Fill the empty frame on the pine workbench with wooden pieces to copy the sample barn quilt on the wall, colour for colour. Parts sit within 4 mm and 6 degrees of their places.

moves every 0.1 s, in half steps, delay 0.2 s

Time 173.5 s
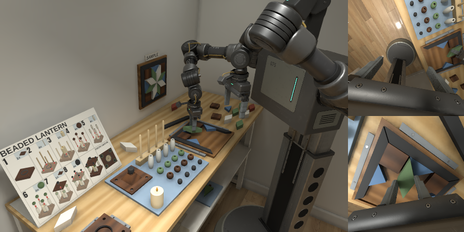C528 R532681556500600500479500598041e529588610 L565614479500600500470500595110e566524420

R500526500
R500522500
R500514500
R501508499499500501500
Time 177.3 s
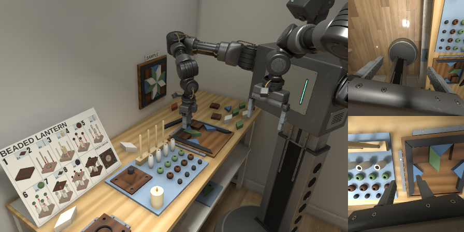C528 R520662523500600500537500593050e500570571 L588609444500600500430500571110e607520386

B500500573
R501498501 B500500569
B500500563
B500500555
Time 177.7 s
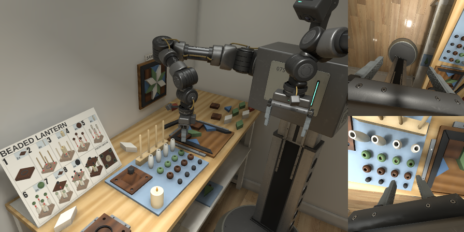C528 R518662494500600500515500599050e487570537 L601609433500600500415500553110e633520381

B500500546
B500500534
B500500523
R498500504 B500500511
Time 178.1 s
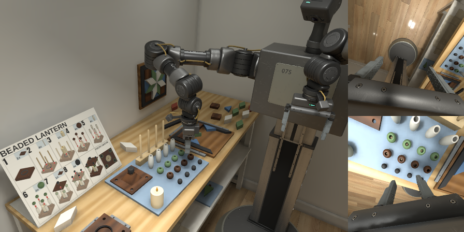C528 R520661475500600500499500600050e483570515 L612609428500600500408500539110e650520381

L497498503 B505500503
B517500499
B531500499
B543500500
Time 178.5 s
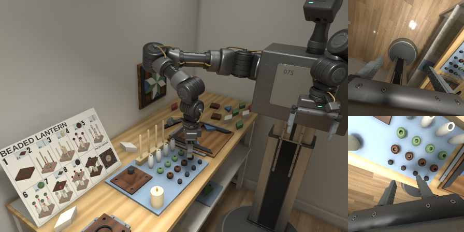C528 R521661471500600500496500600050e481570509 L614609426500600499407500536110e650520378

B552500500
B557500500
B559500500
B556500500
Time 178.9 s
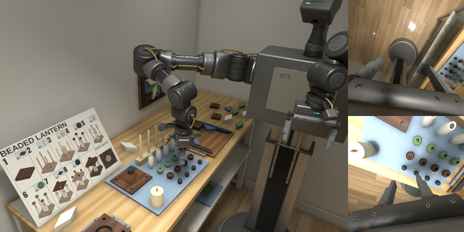C528 R509662453500600500496500600050e469570491 L603609408500600500407500536110e639520360

B550500500
L501500501 B539500500
B527500500
B513500500
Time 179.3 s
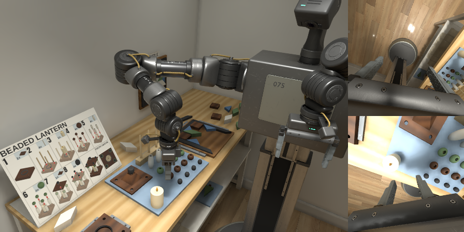C528 R497662433500600500496500600050e458570473 L590609388501600500407501536110e627520342

L507496510499502501500 B503500497
B499500492
B499500485
L497502497 B500500478
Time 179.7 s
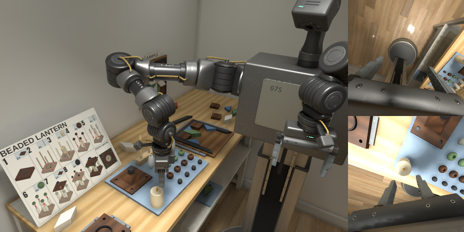C528 R494661430500600500497500600050e456570471 L587609385500600500407500537110e624520339

R496502498 B500500471
R499502501 B500500465
B500500459
L501498504 B500500454
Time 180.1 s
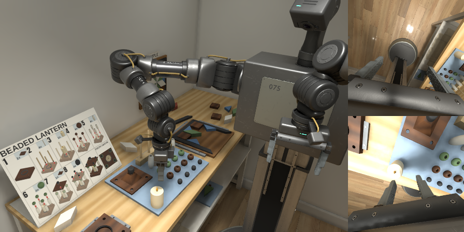C528 R492662438500600500504500600050e458570485 L582609387500600500410500544110e614520338

B500500448
B500500443
B500500439
R500500503 B500500434
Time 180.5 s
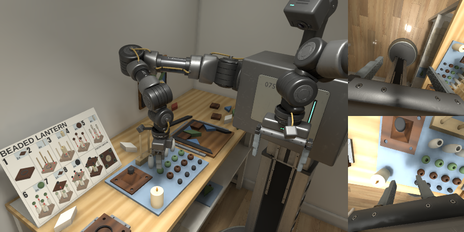C528 R492662457500600500519500598050e464570509 L572609393500600500418500557110e596520340

B500500429
B500500426
B500500424
L500500500 B500500421
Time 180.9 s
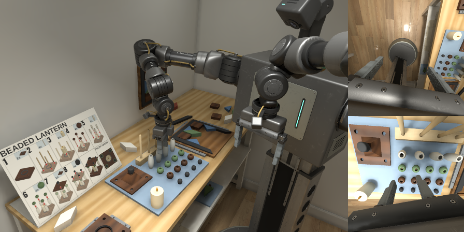C528 R494662483500600500539500592050e479570540 L560609403500600500431500573110e572520347

B500500418
B500500417
B500500418
B500500416
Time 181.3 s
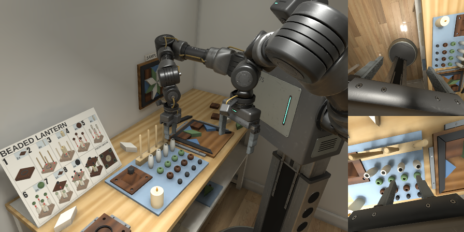C528 R504662512500600500560500580050e504570571 L548609418500600500451500587110e546520361

B500500416
B500500418
B500500419
B500500422
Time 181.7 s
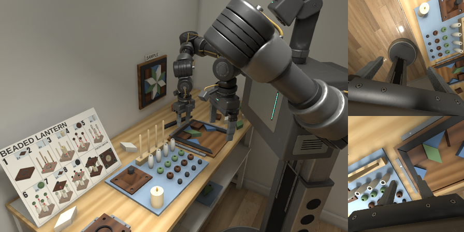C528 R522662538500600500578500562050e537570595 L541609436500600500475500597110e524520382

B500500423
B500500427
B500500429
B500500433
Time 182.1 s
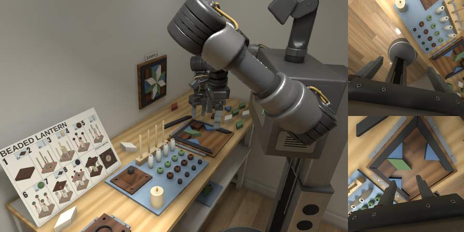C528 R544662558500600500591500542050e572570610 L538609454500600500499500600110e509520405

B500500437
B500500443
R499498499 B500500448
B500500453
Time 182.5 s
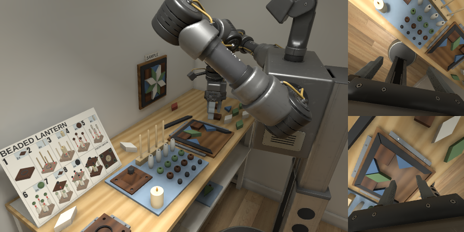C528 R566662570500600500597500523050e602570615 L540609470500600500519500598110e501520426

B500500460
R499500499 B500500465
B500500471
B500500477
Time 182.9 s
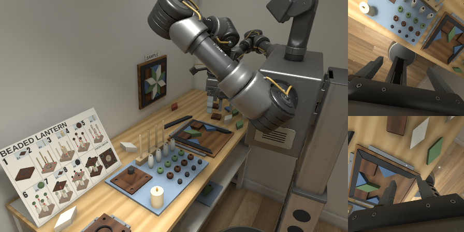C528 R582662575500600500600500509050e623570615 L542609480500600500532500595110e498520441

B500500484
R499500499 L500500497 B500500492
hold
hold
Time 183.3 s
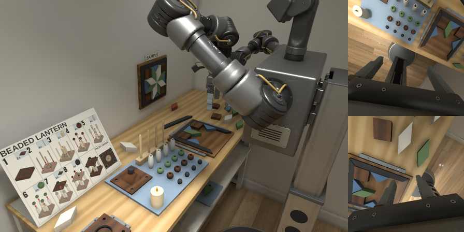C528 R590662577500600500600500503050e631570615 L544609485500600500538500592110e498520447

hold
hold
hold
R480504508500508500488
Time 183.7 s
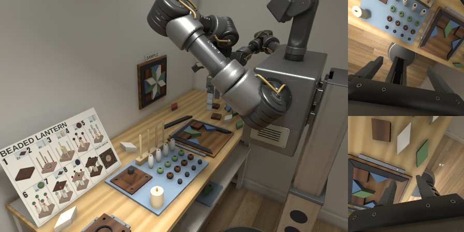C528 R589662577500600500600500503050e630570615 L544609484500600500538500592110e498520447

R454510515500516500500
R427514524500526500500
R407520532500532500500
R391522538500538500500
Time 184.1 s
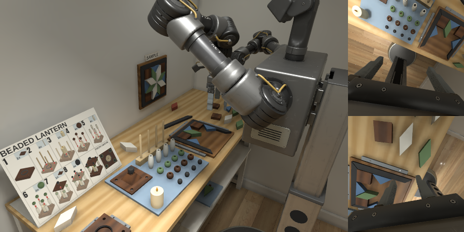C528 R583663579500600500600500495038e625571614 L544609484499600500538500592110e498520447

R381524539500542500500e413506482
R377524540501544501500
R375526542501546501500
R374526543501546501500
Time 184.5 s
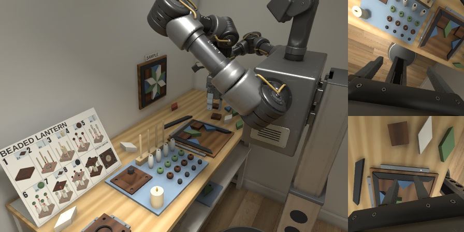C528 R561668587500600500595499468038e607573611 L544609484499600500538500592110e498520447

R377526543501544501500
R382524540501542501500
R392526537501540501500
R418532529501530501500
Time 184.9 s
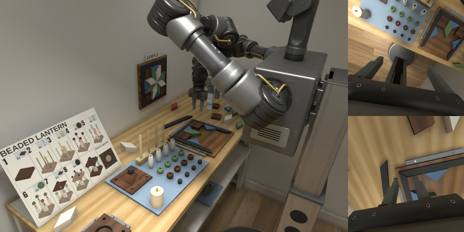C528 R535673596500600499580499440038e587579602 L544609484499600500538500592110e498520447

R444538519503520500500
R474536510
R493526504501502501500
R501514501
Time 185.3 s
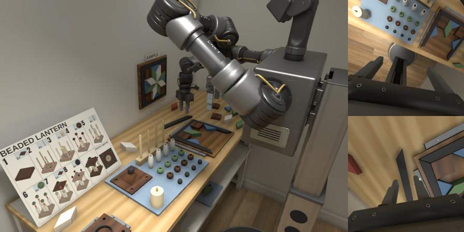C528 R520680601501600500567499425038e574586592 L544609484500600500538500592110e498520447

R501504501
hold
hold
R500516500
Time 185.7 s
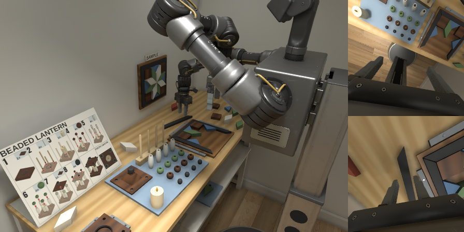C528 R520683601500600500567500425038e574587592 L544609484500600500538500592110e497520447

R500534500500502500500
R500542500
R500534500
R500526500
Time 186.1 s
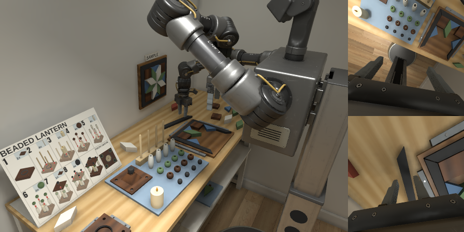C528 R520687601500600500566500425038e573591590 L544609484500600500538500592110e497520447

R500514500
R500506500
hold
hold
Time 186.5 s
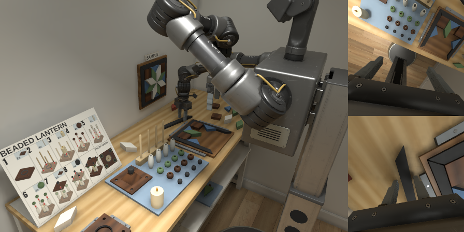C528 R520692601500600500566500425038e573594589 L544609484500600500538500592110e497520447

hold
hold
hold
R503500500
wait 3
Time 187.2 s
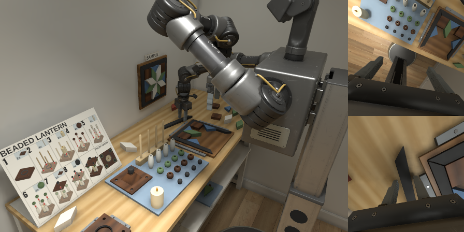C528 R520692601500600500566500425038e573594590 L544609484500600500538500592110e497520447

R500498500500500500462
hold
hold
hold
hold
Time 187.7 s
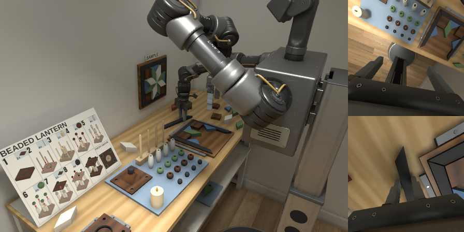C528 R520692601500600500566500425025e573594590 L544609484500600500538500592110e497520447

hold
R501488499e503486506
R501468499e505470512
R515452486500498500500
R535448465500494500500
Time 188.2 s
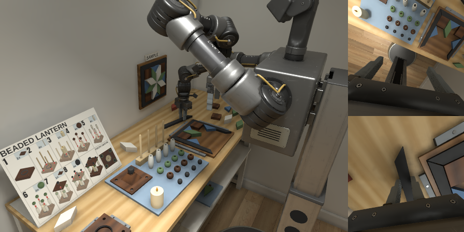C528 R520689601500600500566500425024e573591591 L544609484500600500538500592110e497520447

R560460444500492500500
R579478427499490499500
R590494417499488499500e556492538
R593500415499486499500e548500529
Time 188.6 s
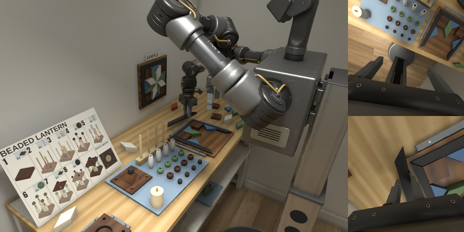C528 R531681591500600501570501428024e585585600 L544609484500600500538500592110e497520447

R593500412499486499500e544500524
R591500413497488500500e531504515
R593502415499488499500e525512512
R594502413499488499500e513516505
